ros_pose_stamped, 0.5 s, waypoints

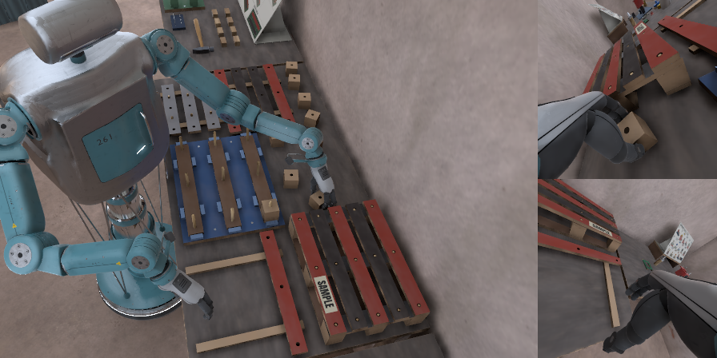R 581 -160 149, 0 0 -100, 98 20 0, 82, tips 15 -2 125, 21 95 126, 4 95 126. L 588 414 39, 0 0 -100, -97 23 0, 44, tips 16 -18 124, 21 -77 125, 4 -77 125. Base. Camera 988 -410 1245, -38 50 -78, 76 65 5
right_pose: {position: {x: 0.5807, y: -0.1596, z: 0.1490}, orientation: {x: -0.634, y: -0.774, z: -0.001, w: 0.000}}
right_gripper: {position: 0.0820}
right_thumb: {thumb_x: 0.0146, thumb_y: -0.0022, thumb_z: 0.1247}
right_index: {index_x: 0.0210, index_y: 0.0948, index_z: 0.1257}
right_middle: {middle_x: 0.0035, middle_y: 0.0948, middle_z: 0.1255}
left_pose: {position: {x: 0.5877, y: 0.4137, z: 0.0394}, orientation: {x: 0.621, y: -0.784, z: 0.002, w: 0.001}}
left_gripper: {position: 0.0442}
left_thumb: {thumb_x: 0.0155, thumb_y: -0.0181, thumb_z: 0.1243}
left_index: {index_x: 0.0210, index_y: -0.0772, index_z: 0.1253}
left_middle: {middle_x: 0.0039, middle_y: -0.0774, middle_z: 0.1250}
base: {forward: 0.0000, left: 0.0000, turn_left: 0.000}

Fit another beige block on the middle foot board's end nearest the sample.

right_pose: {position: {x: 0.5807, y: -0.1597, z: 0.1491}, orientation: {x: -0.634, y: -0.774, z: -0.001, w: 0.000}}
right_gripper: {position: 0.0823}
right_thumb: {thumb_x: 0.0147, thumb_y: -0.0021, thumb_z: 0.1247}
right_index: {index_x: 0.0210, index_y: 0.0950, index_z: 0.1256}
right_middle: {middle_x: 0.0036, middle_y: 0.0951, middle_z: 0.1255}
left_pose: {position: {x: 0.5789, y: 0.3993, z: 0.0830}, orientation: {x: 0.611, y: -0.792, z: -0.002, w: -0.002}}
left_gripper: {position: 0.0296}
left_thumb: {thumb_x: 0.0162, thumb_y: -0.0406, thumb_z: 0.1193}
left_index: {index_x: 0.0205, index_y: -0.0615, index_z: 0.1222}
left_middle: {middle_x: 0.0038, middle_y: -0.0679, middle_z: 0.1232}
base: {forward: -0.0002, left: 0.0000, turn_left: 0.000}
